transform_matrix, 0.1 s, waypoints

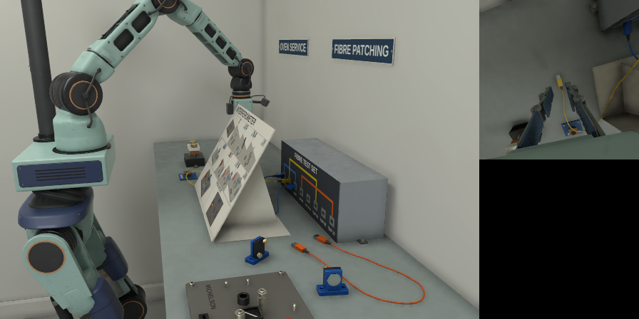R 520 247 88, 0 0 -100, -3 -100 0, 32. Base. Camera 226 -1198 460, 19 95 -27, 98 -20 -1
matrix: 1.000 -0.026 0.002 0.520 -0.026 -1.000 -0.002 0.247 0.002 0.002 -1.000 0.088; gripper: 0.032
base: 0.000 0.000 0.000

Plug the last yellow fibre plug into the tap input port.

matrix: 1.000 -0.027 -0.001 0.513 -0.027 -1.000 -0.002 0.246 -0.001 0.002 -1.000 0.067
base: 0.000 0.001 0.001
